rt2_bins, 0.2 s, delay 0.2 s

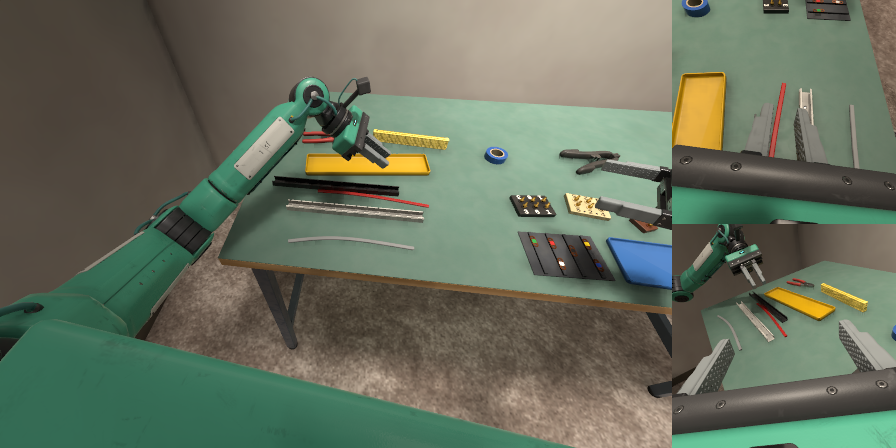R 595 -376 211, 38 91 -17, 92 -39 -2, 110. L 671 22 144, 5 -79 -61, -100 -1 -8, 23. Camera 130 15 564, 61 13 -78, 21 -98 0

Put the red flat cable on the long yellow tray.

0 128 128 128 128 128 128 0 130 114 110 134 133 123 202
